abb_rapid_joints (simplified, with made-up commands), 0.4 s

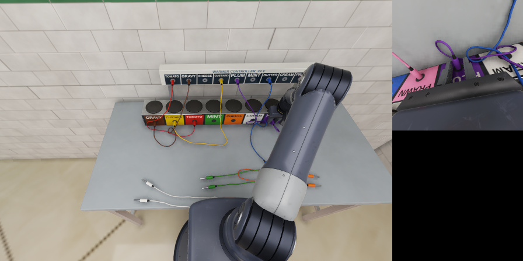R joints 28 67 63 9 40 -35, 603 -260 822, 20 1 -98, -2 100 0, 28. Torso joints 557. Base. Head 0 55. Camera 14 153 1571, 57 0 -82, 0 -100 0
MoveAbsJ [27.7,67.2,62.8,8.8,40.2,-35.3], v10, fine, tool0;
g_MoveTo 28.2;
Set_torso [556.5];
Set_base [0.0,0.0,0.0];
Set_head [0.1,54.9];

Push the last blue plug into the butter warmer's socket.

MoveAbsJ [28.5,62.7,67.2,9.3,40.2,-36.5], v80, fine, tool0;
Set_base [-0.3,-0.1,-0.1];
